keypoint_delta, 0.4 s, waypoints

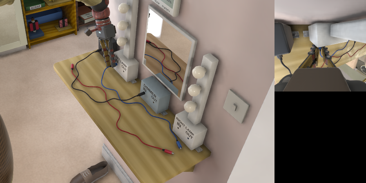R -39 1012 1264, 24 91 -33, 52 -41 -75, 11. Base. Camera 1990, 5 68 73, 100 -8 0

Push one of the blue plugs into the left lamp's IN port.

R499500500492506511508493487
